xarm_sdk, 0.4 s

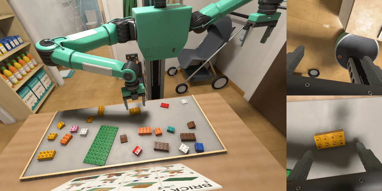R 440 -237 69, 0 1 -100, -6 100 1, 82. L 398 370 320, 0 0 -100, 0 -100 0, 110. Base. Camera 954 -251 567, -76 9 -65, 17 98 -7
right.set_servo_cartesian([440.3, -237.5, 69.3, 179.6, 0.2, -176.5])
right.set_gripper_position(636)
left.set_servo_cartesian([398.1, 369.7, 319.5, 179.9, 0.1, 0.0])
left.set_gripper_position(850)
base.move(0.0, 0.0, 0.0)

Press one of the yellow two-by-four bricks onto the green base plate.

right.set_servo_cartesian([430.7, -247.0, 65.2, 179.6, 0.2, -176.5])
right.set_gripper_position(634)
left.set_servo_cartesian([397.5, 369.4, 319.9, 179.9, 0.1, 0.0])
base.move(0.0, -0.1, 0.0)
